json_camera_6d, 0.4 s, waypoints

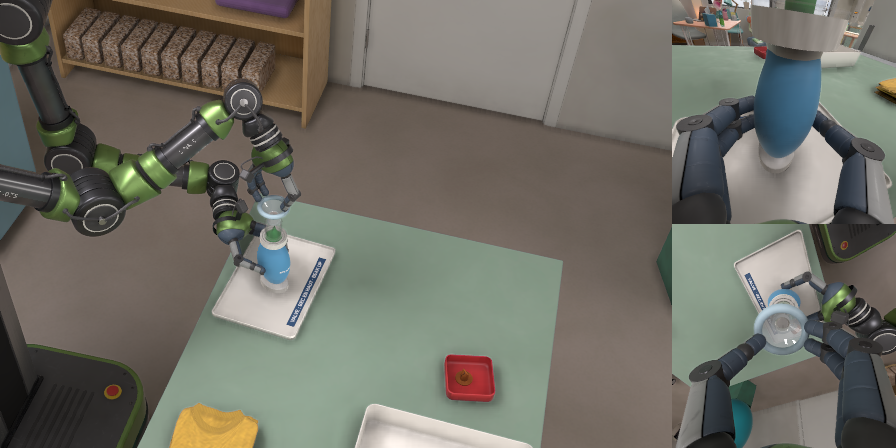R -129 -51 1857, -4 70 72, -82 -44 38, 42, tips 0 -29 145, 12 30 147, -12 30 147. L -144 79 1996, 73 63 -25, -64 51 -57, 54, tips 0 35 145, 12 -36 145, -12 -35 145. Base. Camera 2414, 5 -70 -72
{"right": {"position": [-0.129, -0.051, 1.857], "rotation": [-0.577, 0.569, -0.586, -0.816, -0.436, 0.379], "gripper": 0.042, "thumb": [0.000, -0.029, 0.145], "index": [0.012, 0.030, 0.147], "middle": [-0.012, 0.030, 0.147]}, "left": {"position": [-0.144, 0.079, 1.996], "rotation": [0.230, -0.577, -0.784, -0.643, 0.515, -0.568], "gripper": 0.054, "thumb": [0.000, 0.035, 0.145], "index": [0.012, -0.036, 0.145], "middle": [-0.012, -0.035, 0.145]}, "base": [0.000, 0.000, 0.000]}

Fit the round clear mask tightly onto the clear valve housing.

{"right": {"position": [-0.130, -0.034, 1.873], "rotation": [-0.577, 0.565, -0.591, -0.816, -0.441, 0.375], "gripper": 0.044, "thumb": [0.000, -0.032, 0.146], "index": [0.012, 0.030, 0.147], "middle": [-0.012, 0.030, 0.147]}, "left": {"position": [-0.144, 0.080, 1.997], "rotation": [0.235, -0.579, -0.780, -0.642, 0.510, -0.572], "gripper": 0.039, "thumb": [0.000, 0.007, 0.136], "index": [0.012, -0.014, 0.140], "middle": [-0.012, -0.010, 0.139]}, "base": [0.000, 0.000, 0.000]}
